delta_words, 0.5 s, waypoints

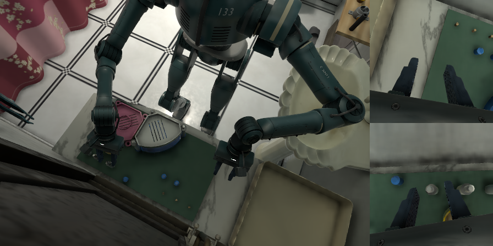R -255 812 152, -14 86 -50, -96 0 28, 40. L 155 744 97, -17 88 -44, -93 0 37, 40. Base. Camera 899, 3 94 35, 100 -3 0

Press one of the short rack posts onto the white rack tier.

R left 2 down 39 near 11 tipaway 0 L right 0 B500500500
